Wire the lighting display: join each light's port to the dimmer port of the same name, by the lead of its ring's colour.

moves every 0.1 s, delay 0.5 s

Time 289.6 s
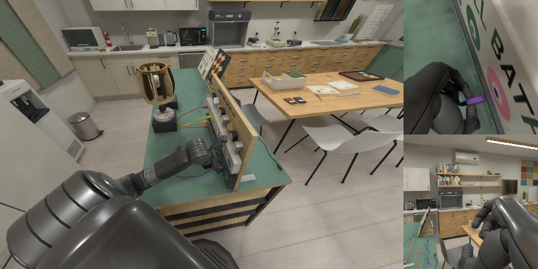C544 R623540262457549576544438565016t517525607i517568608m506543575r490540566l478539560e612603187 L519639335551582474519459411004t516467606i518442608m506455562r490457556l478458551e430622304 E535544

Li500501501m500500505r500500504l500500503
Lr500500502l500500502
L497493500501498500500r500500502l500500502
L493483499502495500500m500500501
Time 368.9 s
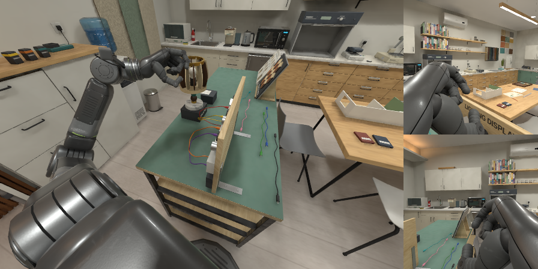C544 R623540262457549576544438565016t517525607i517568608m506543575r490540566l478539560e612603187 L488540359586548486455562436015t518474607i517432608m507456574r490459566l479461560e398588312 E535544

B499485521
B499480528
B498475535
B498471541
B498467548
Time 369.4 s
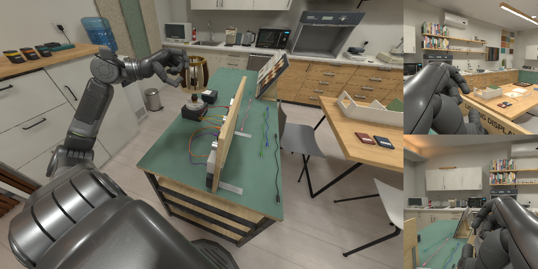C544 R623540262457549576544438565016t517525607i517568608m506543575r490540566l478539560e613603186 L488540358587548486455562435015t518474607i517432608m507456574r490459566l479461560e398588311 E535544

B499463553
B498459559
B498455564
B498452569
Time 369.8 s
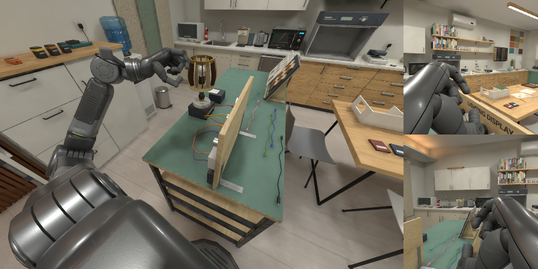C544 R624540262457549576544438565016t517525607i517568608m506543575r490540566l478539560e612603187 L488540358586548486455562436015t518474607i517432608m507456574r490459566l479461560e398588311 E535544

B499448574
B499446577
B499444580
B499443582
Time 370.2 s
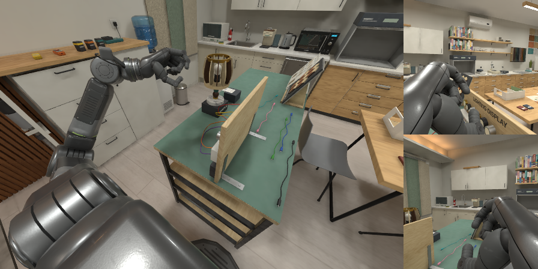C544 R623540262457549576544438565016t517525607i517568608m506543575r490540566l478539560e612603187 L488540358587548486455562435015t518474607i517432608m507456574r490459566l479461560e398588311 E535544

B499442584
B499441585
B499439588
B499439586
